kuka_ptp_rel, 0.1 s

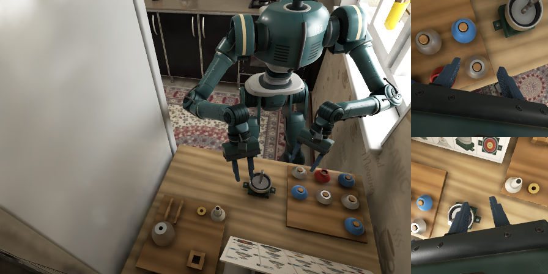R joints 40 40 -26 103 -134 92 19, 553 -274 155, 47 9 -88, 18 -98 0, 38. L joints 56 19 -69 100 -133 77 23, 474 -35 86, 31 -34 -89, -75 -66 -1, 70. Torso joints 435. Base. Camera 987 -393 820, -68 0 -73, 6 100 -6

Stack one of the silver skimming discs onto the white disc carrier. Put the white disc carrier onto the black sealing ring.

R: PTP_REL {A1 -0.22, A2 0.51, A3 0.63, A4 -2.58, A5 -1.60, A6 -2.06, A7 1.24}
